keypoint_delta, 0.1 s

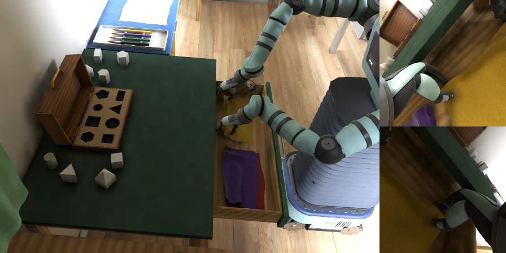R 206 998 1021, 2 100 0, -100 2 6, 26, tips 13 19 104, 18 58 105, 3 59 105. L 199 997 824, 2 100 0, 100 -2 -6, 26, tips 13 -20 104, 18 -59 105, 4 -59 105. Base. Camera 1728, 4 76 65, 100 -5 0

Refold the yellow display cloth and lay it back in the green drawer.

R501489500504499500495499500t500500500i500500500m500500500 L501489499495500501504500500t499501500i500500500m500500500 B500500500
